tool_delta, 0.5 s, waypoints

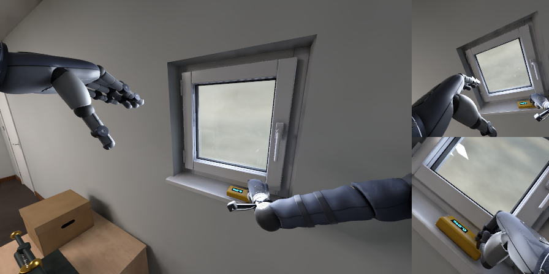R 197 378 546, 11 73 68, 12 -69 72, 0, tips 21 44 81, 17 48 125, 6 43 75, -10 40 66, -22 39 60. L -152 22 258, 42 76 49, -5 56 -83, 96, tips 15 12 123, 21 -106 124, 4 -106 125, -13 -107 122, -28 -104 102. Camera 415, 0 22 98, 100 0 0

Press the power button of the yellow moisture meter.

R502509482500500500500t500500500i500499499m500500500r500499500l500500500 L500500500t500500500i500500500
